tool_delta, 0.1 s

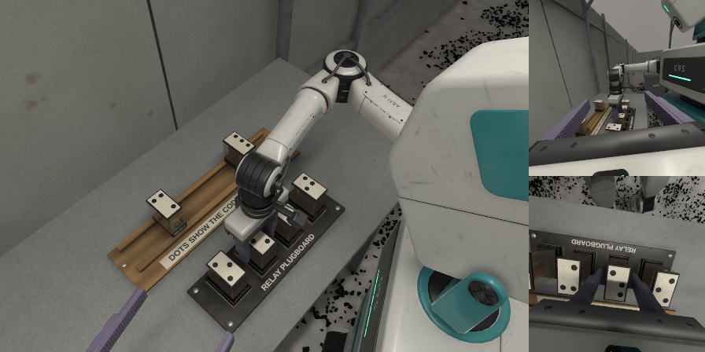R 2 798 390, 0 100 0, -67 0 -74, 68. L -99 556 160, 43 7 90, 90 -5 -43, 128. Base. Camera 878, 2 81 58, 100 -2 0

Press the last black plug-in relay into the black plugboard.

R500500500 L500500500 B500500500
